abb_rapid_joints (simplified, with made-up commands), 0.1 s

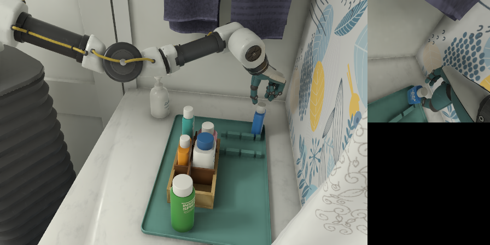R joints 47 46 46 35 -65 -8, 526 -669 143, -1 0 -100, 92 -39 -1, 37, tips 15 21 124, 24 73 125, 6 73 125, -10 40 66, -21 39 59. Torso joints 455. Base. Camera -240 -981 674, 61 49 -62, 63 -77 1
MoveAbsJ [47.0,45.8,46.4,34.8,-65.1,-8.1], v10, fine, tool0;
g_MoveTo 37.4;
Set_thumb [14.8,20.7,124.5];
Set_index [24.0,73.0,125.4];
Set_middle [6.4,73.1,125.3];
Set_ring [-10.0,40.0,66.2];
Set_little [-21.3,39.3,59.5];
Set_torso [455.3];
Set_base [0.0,0.0,0.0];

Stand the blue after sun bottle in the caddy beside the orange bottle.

MoveAbsJ [47.7,45.5,45.2,34.2,-64.5,-8.7], v50, fine, tool0;
Set_thumb [14.7,20.2,124.5];
Set_middle [6.3,73.8,125.3];
Set_ring [-10.1,39.9,66.2];
Set_little [-21.0,39.3,59.5];
Set_base [-0.1,-0.3,0.0];
